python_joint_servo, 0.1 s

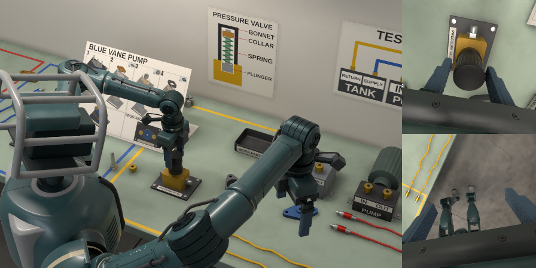R joints 137 27 -122 70 -49 99 -146, 504 -202 402, 0 0 -100, 0 -100 0, 110. L joints 113 78 -122 112 91 -80 166, 388 384 110, 0 0 -100, 74 67 0, 54. Torso joints 424. Base. Camera 48 -1073 1363, 22 76 -61, 96 -29 -1
right.servo_j([2.398, 0.466, -2.135, 1.213, -0.860, 1.724, -2.552])
right.gripper.move(0.110)
left.servo_j([1.978, 1.358, -2.131, 1.962, 1.585, -1.390, 2.890])
left.gripper.move(0.054)
torso.move(0.424)
base.move(0.000, 0.000, 0.000)

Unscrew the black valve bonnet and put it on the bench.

left.servo_j([1.959, 1.360, -2.109, 1.961, 1.583, -1.394, 2.567])
